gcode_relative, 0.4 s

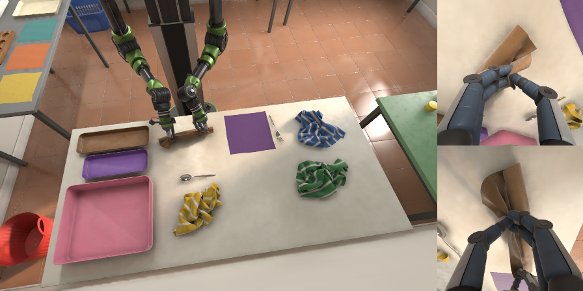R 459 -82 67, 12 0 -99, -99 0 -12, 0, tips 0 -3 145, 12 5 147, -12 2 145. L 446 88 66, 12 0 -99, 77 64 9, 0, tips 0 6 142, 12 -7 145, -12 -7 145. Base. Camera 1044 117 1057, -44 5 -90, 13 99 -1

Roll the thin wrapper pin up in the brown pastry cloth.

T1 G91 G1 X-12.5 Y-1.1 Z-3.4 A0.2 B-3.9 C0.0 S0.0
T2 G91 G1 X-14.3 Y1.0 Z-3.7 A1.3 B-4.0 C-7.5 S0.0
